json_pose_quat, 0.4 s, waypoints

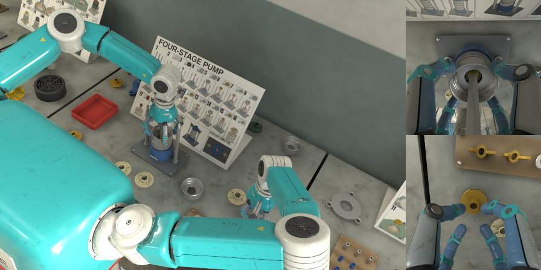R 398 -415 71, 0 0 -100, 60 80 0, 33, tips 0 -23 123, 23 0 123, 0 23 123, -23 0 123. L 440 -39 117, 0 0 -100, 71 -70 0, 64, tips 0 39 123, 38 0 123, 0 -38 123, -39 0 123. Base. Camera -220 -506 1004, 61 30 -74, 56 -82 13
{"right": {"position": [0.398, -0.415, 0.071], "rotation": [0.001, -0.314, -0.949, -0.001], "gripper": 0.033, "thumb": [0.000, -0.023, 0.123], "index": [0.023, 0.000, 0.123], "middle": [0.000, 0.023, 0.123], "ring": [-0.023, 0.000, 0.123]}, "left": {"position": [0.440, -0.039, 0.117], "rotation": [0.001, -0.923, -0.386, 0.002], "gripper": 0.064, "thumb": [0.000, 0.039, 0.123], "index": [0.038, 0.000, 0.123], "middle": [0.000, -0.038, 0.123], "ring": [-0.039, 0.000, 0.123]}, "base": [0.000, 0.000, 0.000]}

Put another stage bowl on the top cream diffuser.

{"right": {"position": [0.397, -0.414, 0.038], "gripper": 0.031, "thumb": [0.000, -0.021, 0.123], "index": [0.021, 0.000, 0.123], "middle": [0.000, 0.021, 0.123], "ring": [-0.021, 0.000, 0.123]}, "left": {"position": [0.439, -0.039, 0.116], "gripper": 0.069, "thumb": [0.000, 0.042, 0.123], "index": [0.042, 0.000, 0.123], "middle": [0.000, -0.042, 0.123], "ring": [-0.042, 0.000, 0.123]}}
